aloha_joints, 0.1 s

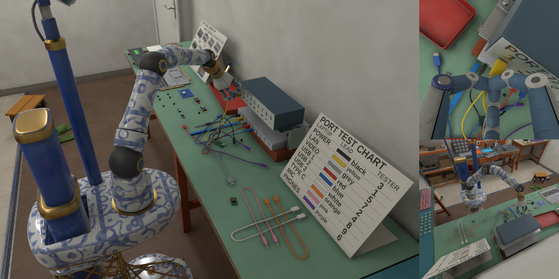R joints -52 40 -18 72 -8 42 130, 610 383 973, 52 7 -85, 10 -100 -2, 0, tips 0 -5 132, 7 3 131, -1 9 135. Torso joints 474. Base. Camera 26 -916 1722, 27 77 -57, 94 -35 -3
[-0.903, 0.706, -0.313, 1.255, -0.134, 0.738, 2.267, 0.00, 0.000, -0.005, 0.132, 0.007, 0.003, 0.131, -0.001, 0.009, 0.135, 0.474, 0.000, 0.000, 0.000]

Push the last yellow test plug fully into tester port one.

[-0.903, 0.706, -0.313, 1.254, -0.134, 0.739, 2.266, 0.15, 0.000, 0.014, 0.116, -0.014, -0.009, 0.109, 0.020, -0.012, 0.105, 0.474, 0.000, 0.000, 0.000]
